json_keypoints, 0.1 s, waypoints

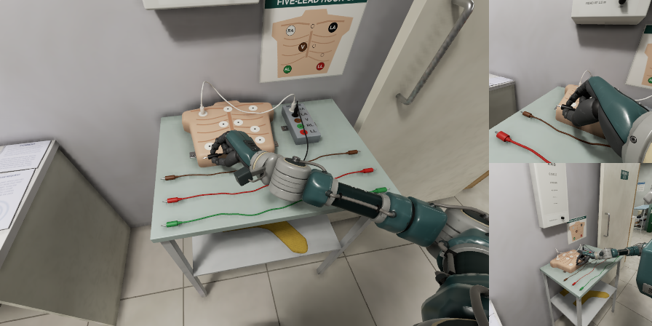R 533 -9 87, 36 64 -68, 86 6 51, 1, tips 16 35 124, 16 57 125, 6 45 65, -10 43 57, -22 41 52. Base. Head -10 50. Camera 128 -17 529, 63 -11 -77, -17 -99 0
{"arm": {"points": [488.9, -85.6, 168.9, 523.5, -9.9, 81.8, 541.5, -8.7, 92.5], "thumb": [16.4, 35.1, 124.1], "index": [15.9, 57.3, 125.1], "middle": [6.5, 44.9, 64.6], "ring": [-9.9, 42.5, 57.5], "little": [-21.8, 41.3, 52.3]}, "base": [0.0, 0.0, 0.000], "head": [-0.173, 0.872]}

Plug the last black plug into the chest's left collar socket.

{"arm": {"points": [499.6, -100.8, 150.0, 544.8, -25.6, 67.5, 561.2, -25.6, 78.9], "thumb": [17.3, 45.6, 121.1], "index": [17.4, 48.3, 122.1], "middle": [6.5, 44.8, 62.8], "ring": [-10.0, 43.0, 56.8], "little": [-21.5, 41.6, 51.1]}, "base": [0.0, -0.2, 0.000], "head": [-0.168, 0.870]}
